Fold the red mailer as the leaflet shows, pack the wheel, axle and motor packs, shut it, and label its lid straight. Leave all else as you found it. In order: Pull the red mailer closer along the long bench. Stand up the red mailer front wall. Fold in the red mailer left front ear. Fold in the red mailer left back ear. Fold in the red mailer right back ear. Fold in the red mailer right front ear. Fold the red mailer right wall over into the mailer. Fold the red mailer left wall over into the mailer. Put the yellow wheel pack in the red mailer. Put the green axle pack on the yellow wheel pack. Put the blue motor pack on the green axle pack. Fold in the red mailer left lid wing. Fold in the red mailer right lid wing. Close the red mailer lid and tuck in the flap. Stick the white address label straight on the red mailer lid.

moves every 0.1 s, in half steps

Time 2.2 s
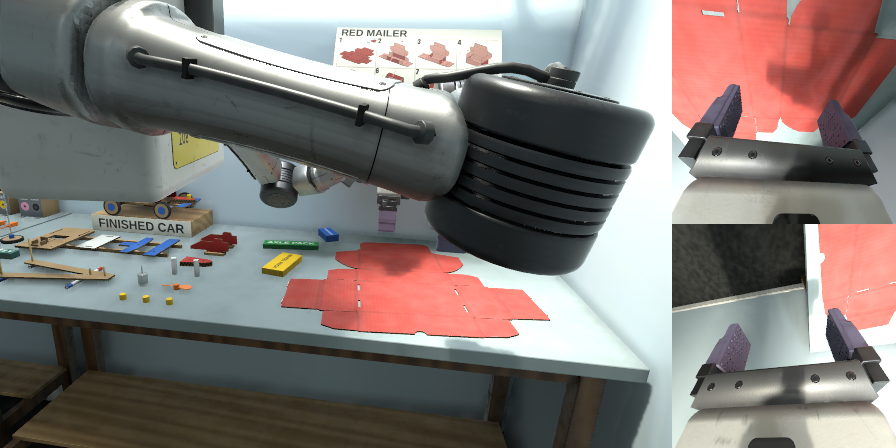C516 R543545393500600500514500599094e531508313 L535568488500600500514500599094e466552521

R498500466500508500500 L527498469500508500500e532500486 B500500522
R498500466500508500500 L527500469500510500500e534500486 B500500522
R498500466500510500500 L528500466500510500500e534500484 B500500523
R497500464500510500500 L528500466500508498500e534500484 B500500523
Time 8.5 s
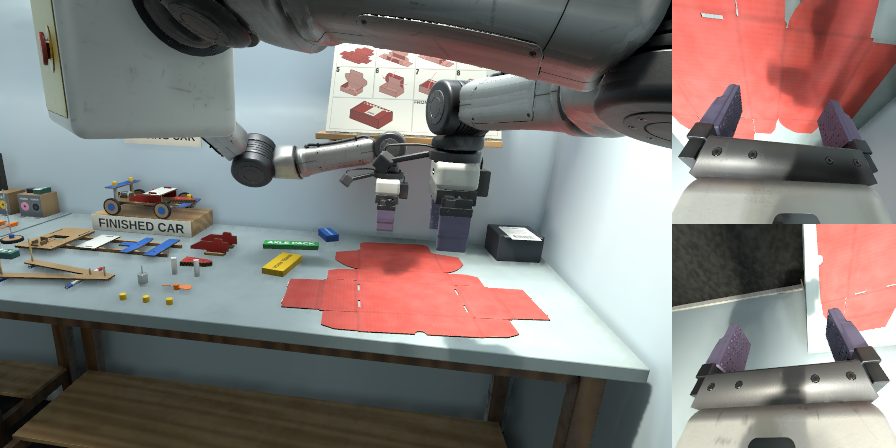C516 R543545394500600500513500599094e556490314 L534568490500600500513500599094e454534500

Re496474503 Le494468491
Re498472502 Le494466491
Re499472504 Le496466491
Re499474504 L500500500e496468491
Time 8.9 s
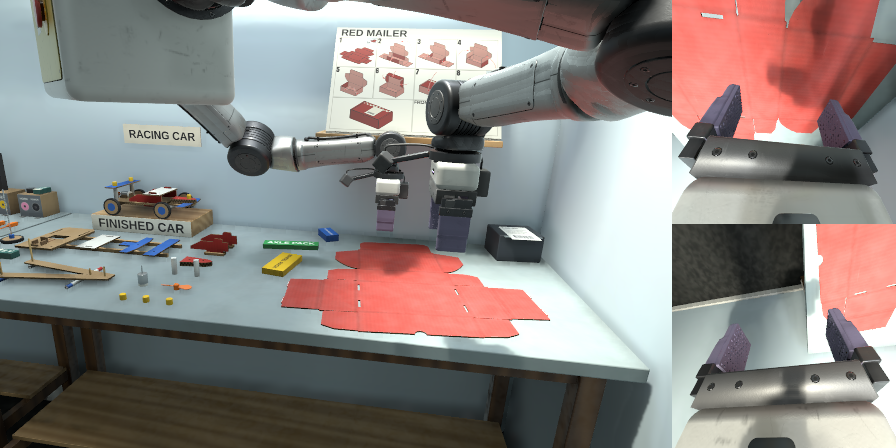C516 R543545394500600500513500599094e555484315 L534568490500600500513500599094e453526498

Re498480502 Le499472492
R500498500e498484502 Le499478494
R500498500e498486502 L500498500e499482494
Re498488502 Le499486496
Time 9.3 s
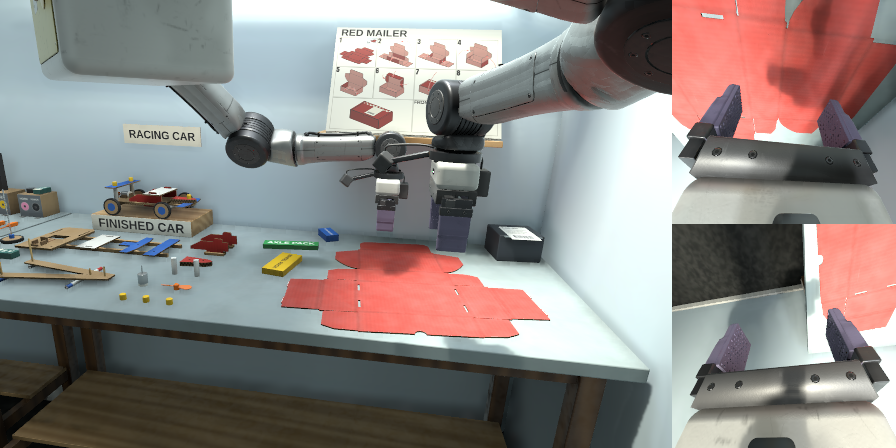C516 R543545394500600500513500599094e555480315 L534568490500600500513500599094e452521496

L500498500
hold
hold
hold
R504508497502470498494 L506510468500478500465
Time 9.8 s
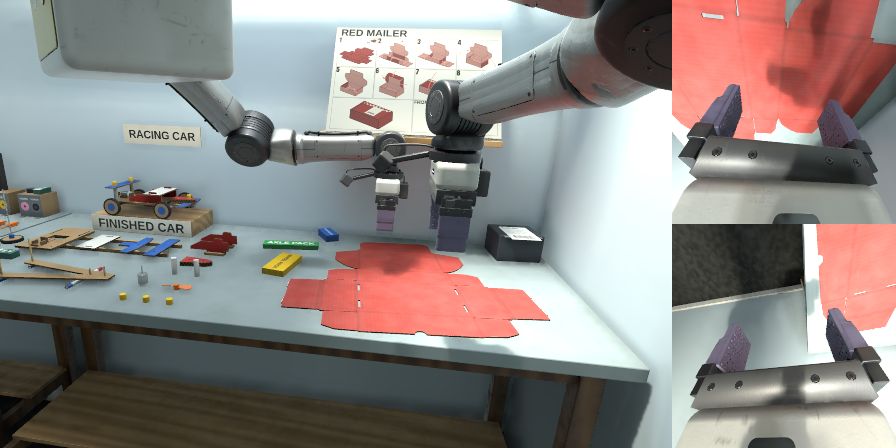C516 R543545394500600500513500599094e555480316 L534568490500600500513500599094e452521496

R507518495504440497487 L515522436500456500460
R508524490504428497500 L517532417500448500460
R509524492504428497485 L518536421500446500460
R508524497504428497500e500492498 L517542426500446500460
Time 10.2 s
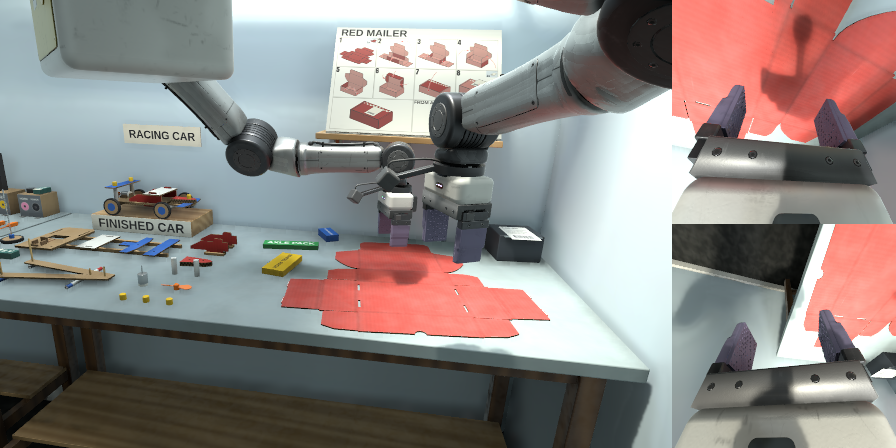C516 R545550393501600503465498594076e554480314 L537574475500600500477500597081e456525484

R509524494503428495493 L515544426502450500460
R511524494503428493500 L515540436502458500460
R509524494503428495494 L509532451500468500460
R508524497505428493500 L506516477500482498460
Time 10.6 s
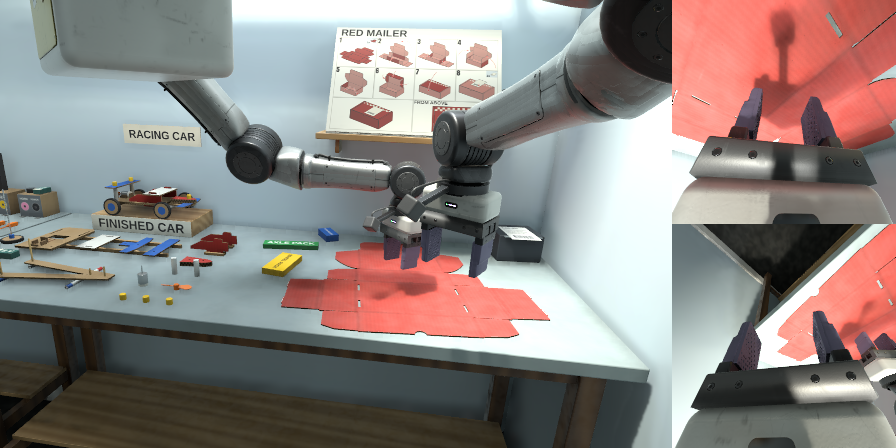C516 R547555392502600506422498563063e554479314 L540583461500600500448500585045e460526471

R509524494506428491494 L502506491500494498460
R509526492506428489500 L500500500500500500464
R509526494508430488494
R509526494508430486500e499492492
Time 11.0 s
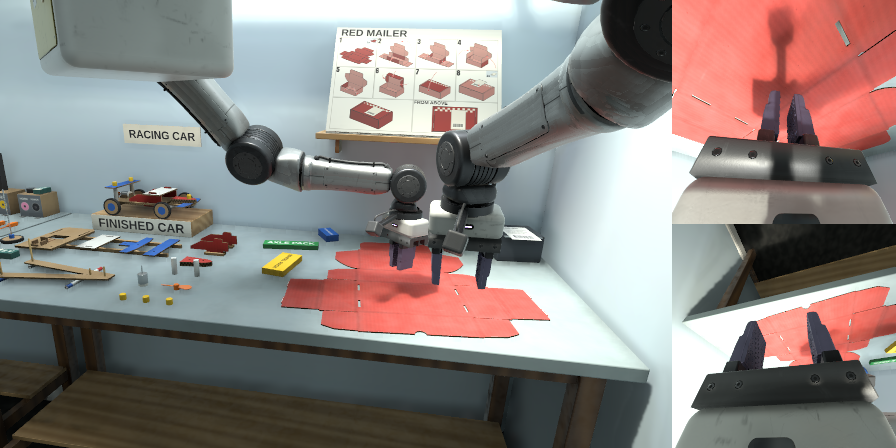C516 R549561391505599513401503515050e553478312 L540583460500600500446500584009e460526470

R509526494509430484494
R511524494511430484500
R511528492513430483496
R511528492515432481500
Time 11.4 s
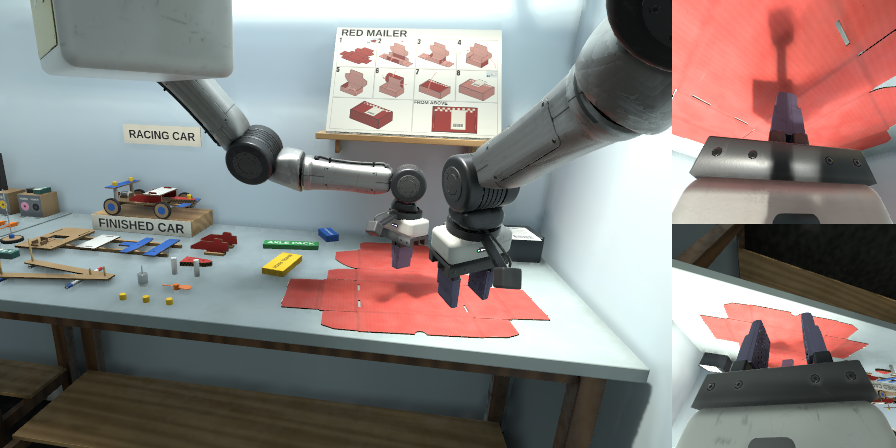C516 R551566389507597524408515465040e552477310 L540583460500600500446500584000e460526470

R509530492516434479497
R509532494522436476500
R509536494526438473495
R511538494533444470500
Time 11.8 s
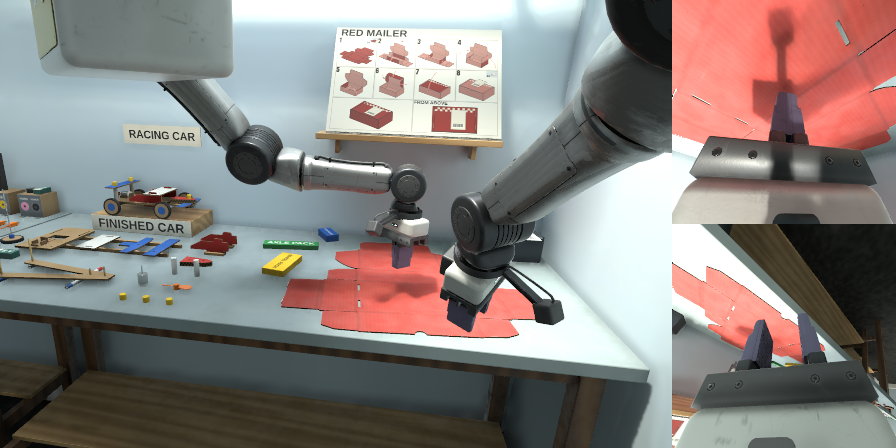C516 R553574388508590542438538431032e550478307 L540583460500600500446500584000e460526470

R509540496539452470496
R506534497534466477500
R500526500528478485500
R502520502526486487500
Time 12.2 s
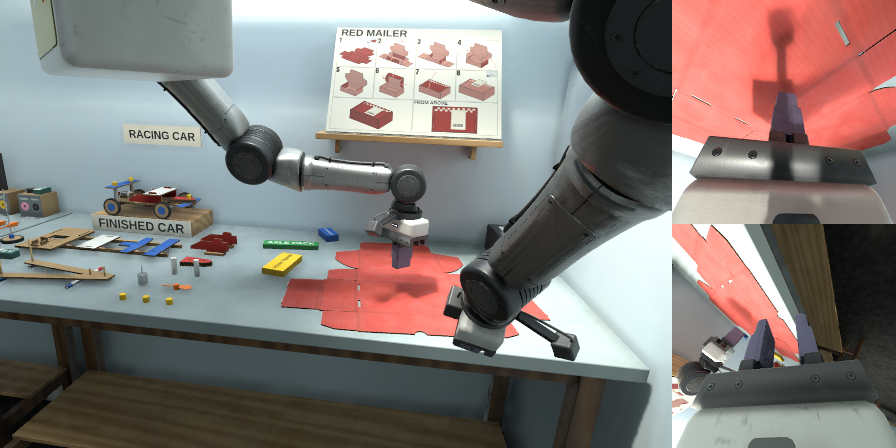C516 R554581388508575565467564430028e544485303 L540583460500600500446500584000e460526470

R504522499524488487500
R502524498526488487500
R504526499534488486500
R504530499538488485500
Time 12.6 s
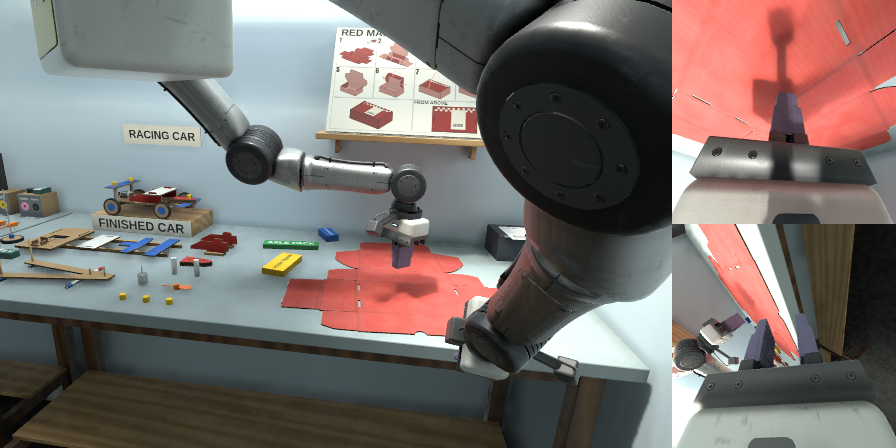C516 R555586388507559580480580443028e532499298 L540583460500600500446500584000e460526470

R504534499542490484500 L498502500
R506538501549488481500
R504542499553486478500
R500528500538490485500
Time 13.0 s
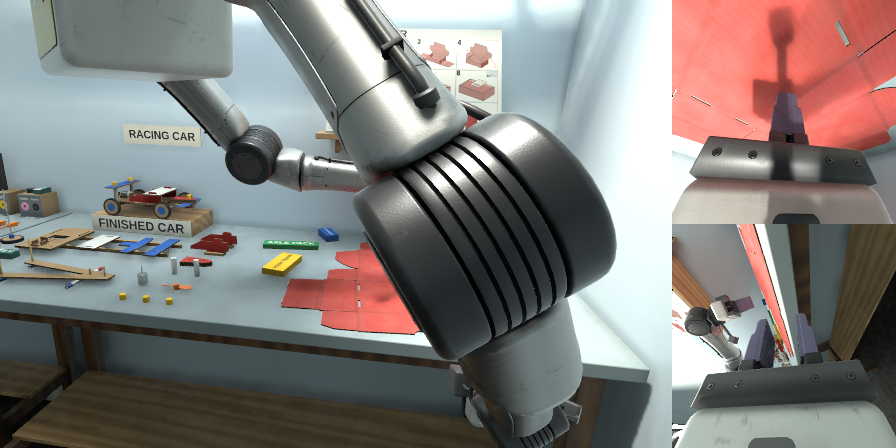C516 R556594387504528596497596472028e519518305 L540583460500600500446500584000e460526470

hold
hold
R504498499500500500500
hold
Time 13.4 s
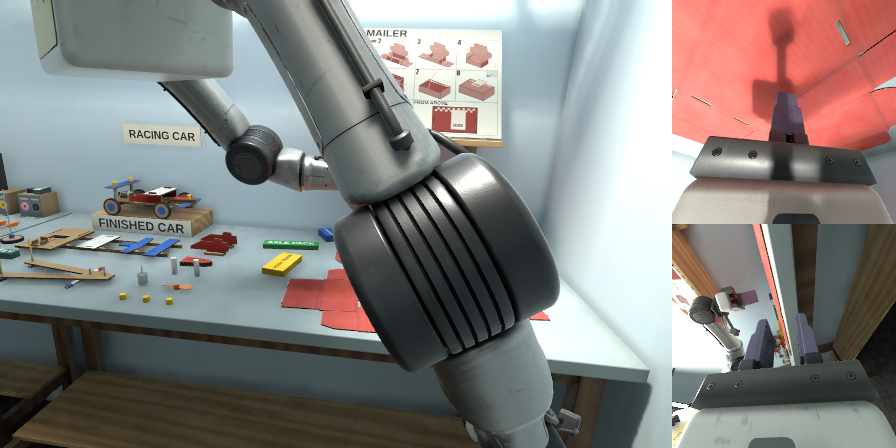C516 R556595387503521598499598479028e517521308 L540583460500600500446500584000e460526470

hold
hold
R498500498
R495500497500502500500 L498500498 B501499502
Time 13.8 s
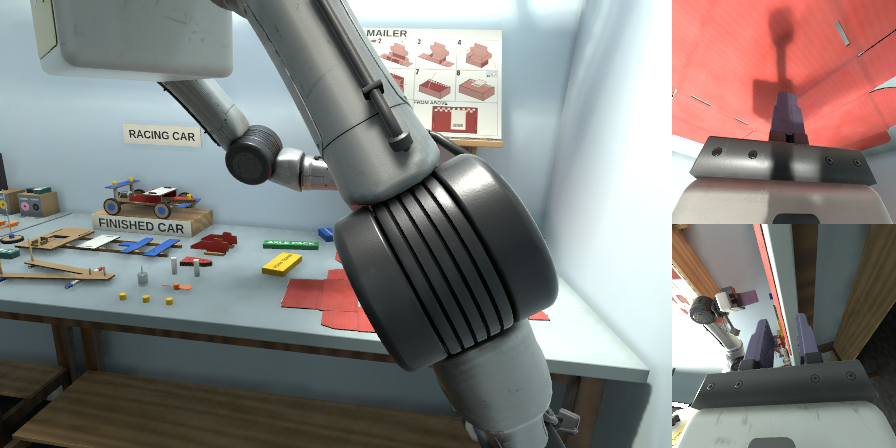C516 R556595387503521598499598479028e517521308 L540583460500600500446500584000e460526470

R493500495 L495500497 B503497503
R491500494500502500500 L493500495500502500500 B504496505
R488500490500502500500 L495498493 B505495506
R482500489500502500500 L490500492500504500500 B505494507
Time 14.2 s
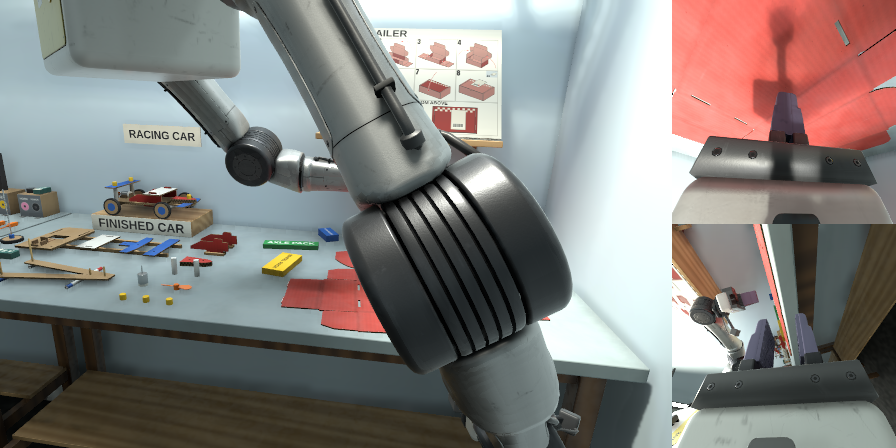C516 R556595387504521598499598479028e519521307 L540583461500600500446500584000e459527470

R477500488500504500500 L488500490 B506493508
R477500486500504500500 L488500488500504500500 B507493509
R475500486500504500500 L486500488500504500500 B508492511
R473500487500504500500e485492483 L484500489500504500500 B509491512
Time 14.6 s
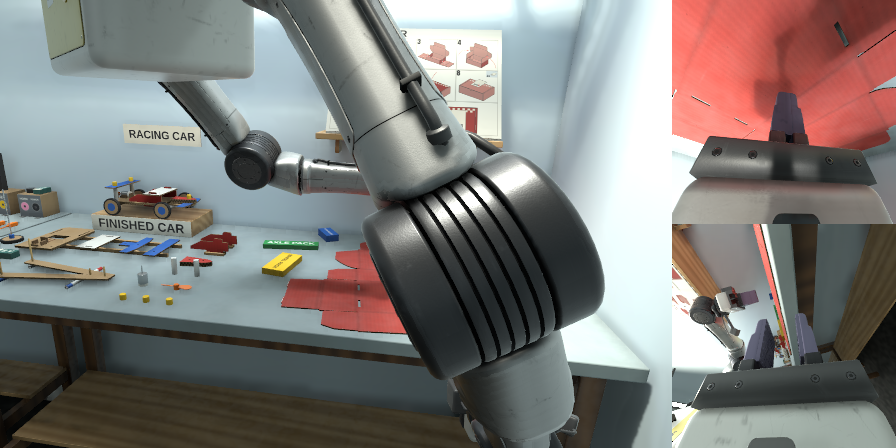C516 R555595387504521598499598479028e522520305 L540583460500600500446500584000e459529470

R470500483500506500500e482492481 L483500487500504500500 B509489512
R471500485500506500500 L485500486500506500500 B509489513
R466500482500506500500 L481502483500506500500 B511489514
R463500486 L479500488500506500500 B511488514
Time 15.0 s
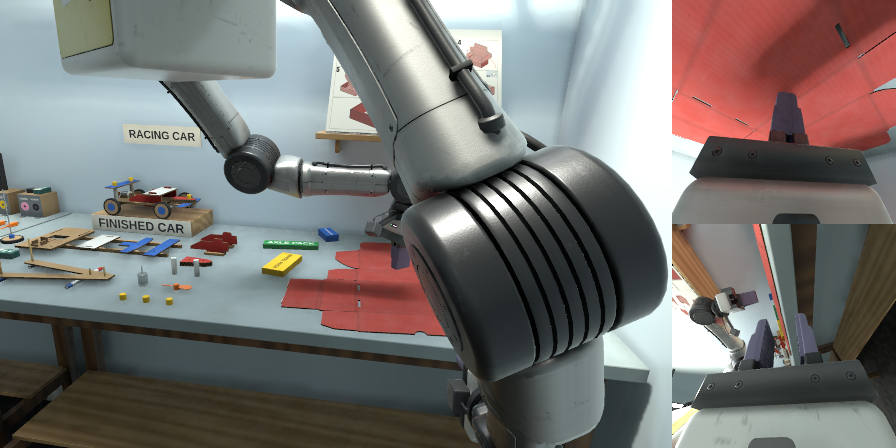C516 R555595387504521598499598479028e527519303 L540583460500600500446500584000e459532470

R465500486500506500500 L482498489500506500500 B510487514
R467500478500506500500 L480500481500506500500 B510487515
R462500481500506500500 L477502484500506500500 B511487515
R463500486500506500500 L480500489500506500500 B511487515
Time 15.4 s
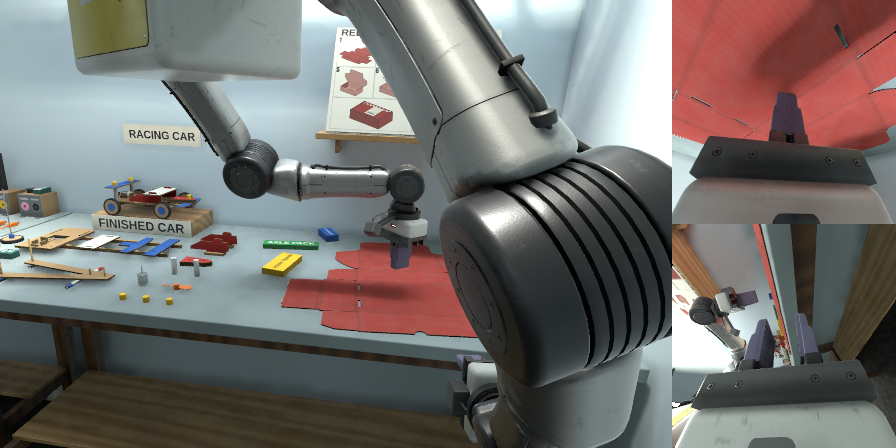C516 R555595387504521598499598479028e532518301 L539583460501600500446500584000e458534469

R465500486502506500500 L482500489500506500500 B510486515
R466500482500506500500 L481500485500506502500 B509486515
R464500482500506500500 L479500486500506502500 B510487515
R467500488500506500500 L482500491500506500500 B510488514
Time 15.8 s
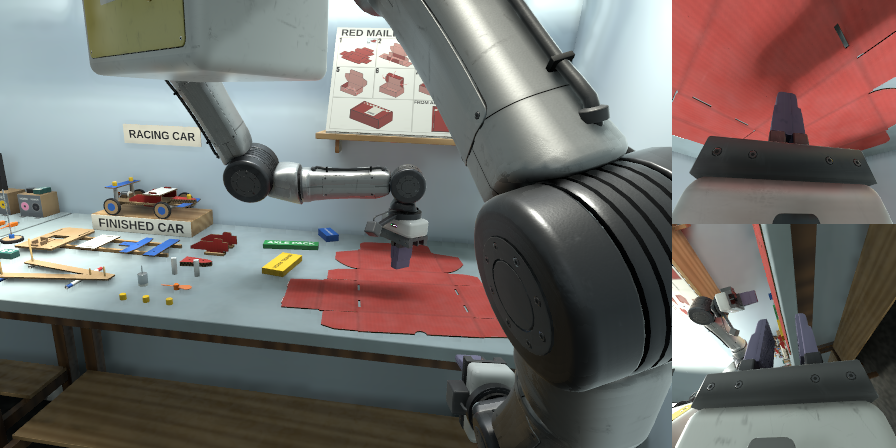C516 R555595386504521598499598479028e536518300 L540583460500600500446500584000e458536468

R468500494502506500500 L483500495 B508488513
R469500485500504500500 L482502489498504500500 B507488513
R470500483500504500500 L481502485498506500500 B507489512
R476500492500504500500 L486500492500506500500 B507490511
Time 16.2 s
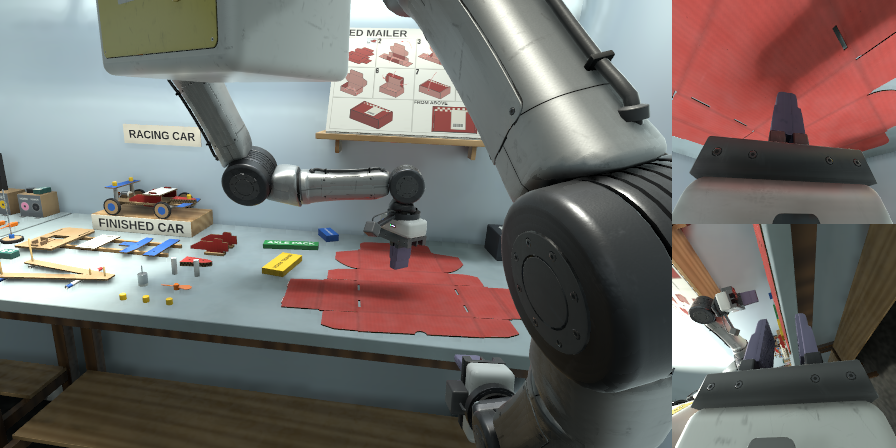C516 R555595387504521598500598479028e540517299 L539584460500600500446500584000e458537467

R477500494500504500500 L489498496 B506490510
R478500492500504500500 L487500494500502500500 B505491509
R482500489 L488500492500504500500 B505493508
R485500497500502500500 L491500498 B504494507
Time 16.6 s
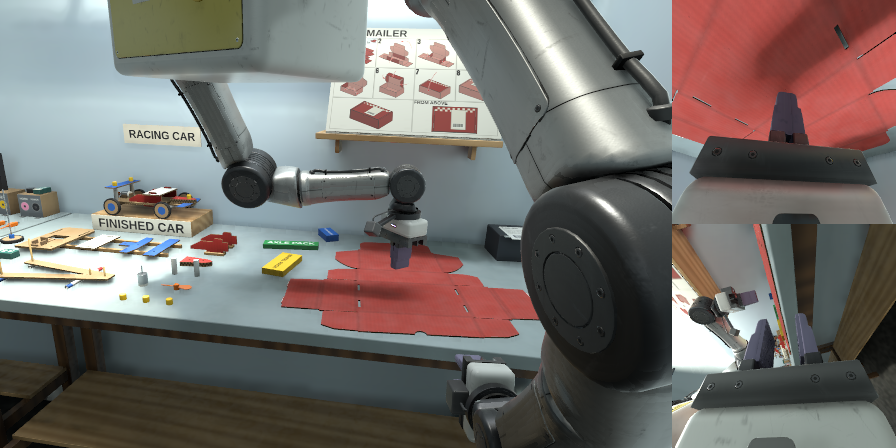C516 R555595387504521598499598479028e542517299 L539583460500600500446500584000e458538466

R488500500500502500500 L494500501 B503495505
R491500494 L495500495500502500500 B503496504
R493500495
L498500500
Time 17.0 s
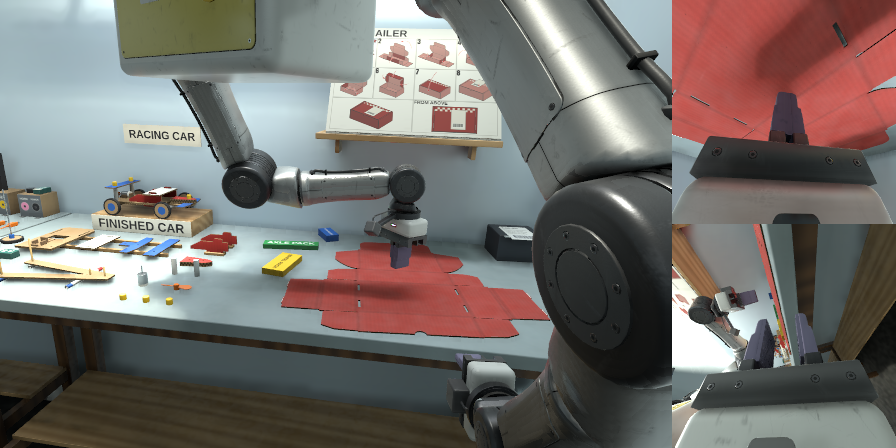C516 R555595387503521598500598479028e544517299 L540583461500600500446500584000e458538466

hold
hold
hold
hold
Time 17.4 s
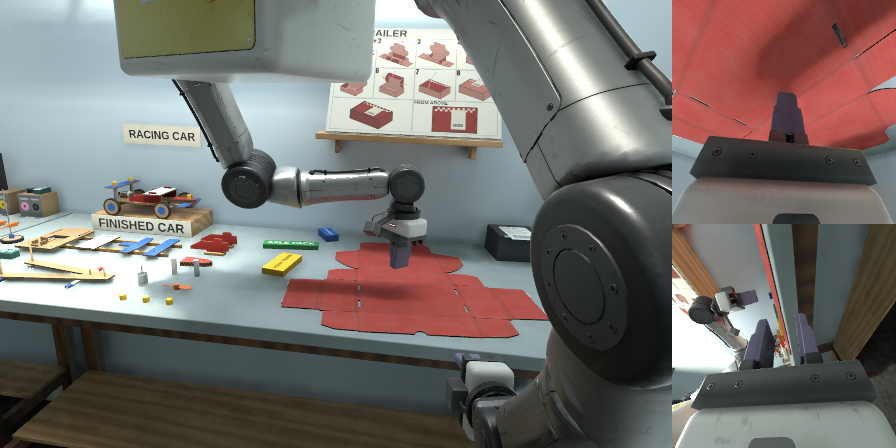C516 R555595387503521598499598479028e544517299 L539583461500600500446500584000e458538466

hold
R502502500 L500524500
R504504501 L502546500
R504502501 L504556499
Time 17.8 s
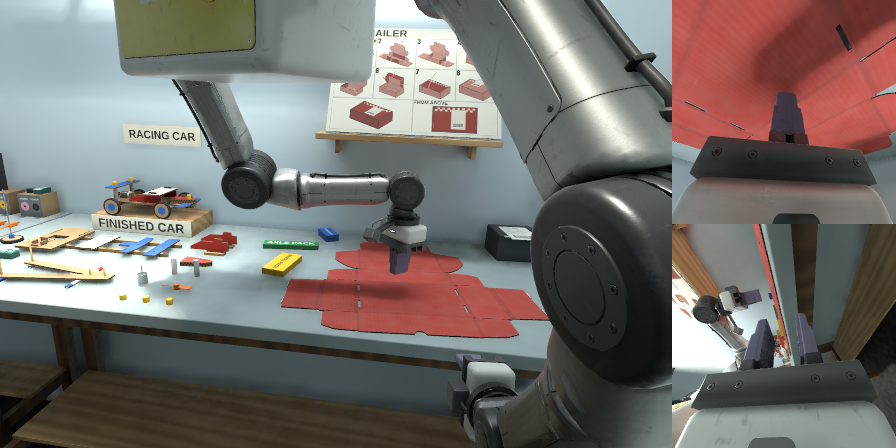C516 R556596387503521598500598479028e544517299 L539588461500600500446500584000e458539465

L504554499
L502546500
L500532500
L500516500
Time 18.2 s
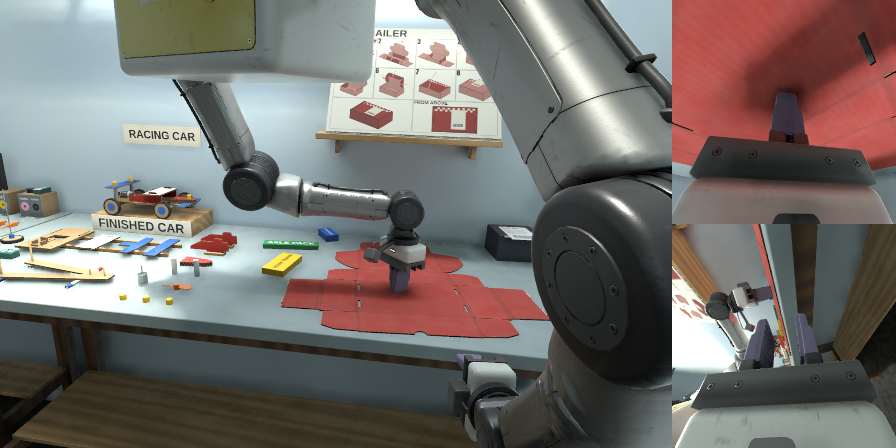C516 R556596387503521598499598479028e544517299 L540597460500600500446500584000e459539463

L500510498
L496510480
L495510460
L492510445
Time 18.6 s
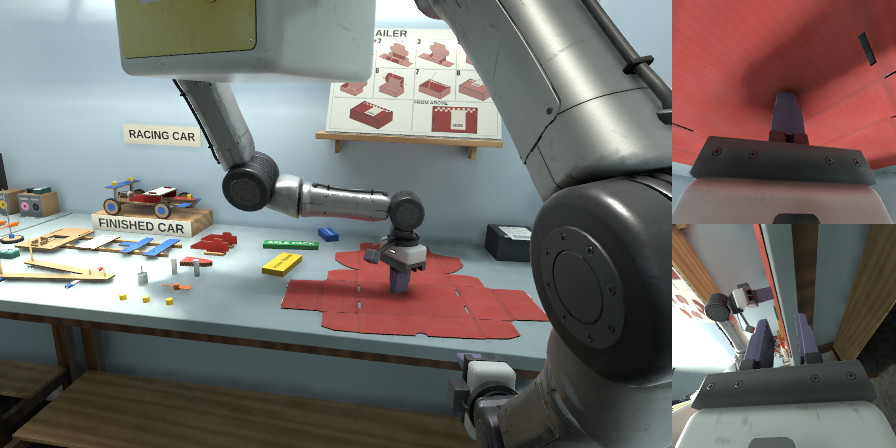C516 R556596388503521598500598479028e544517299 L540597458500600501446500584000e459539461

L489510439
L487510441
L488510443
L489510443
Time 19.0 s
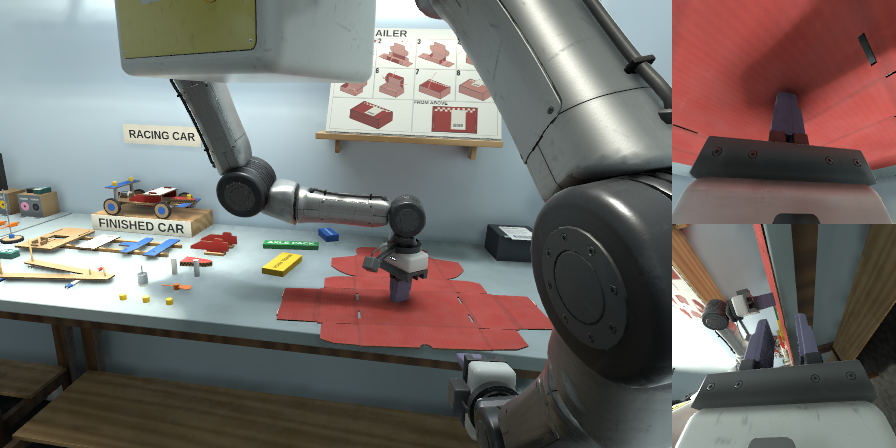C516 R556596388503521598500598479028e544517299 L539597448500600501446500584000e458541456

L489510441
L489510441
L488510445
L491510463
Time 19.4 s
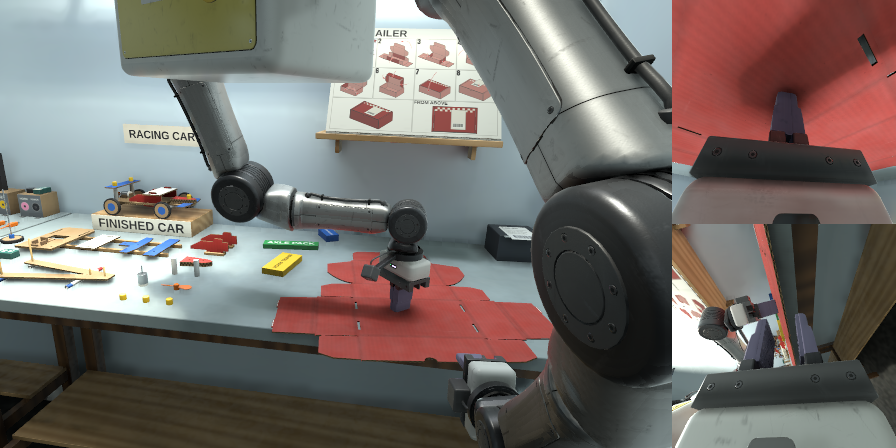C516 R556596388503521598500598479028e544517299 L537597437500600501446500584000e457542451

hold
L494510491
hold
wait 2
R497500494
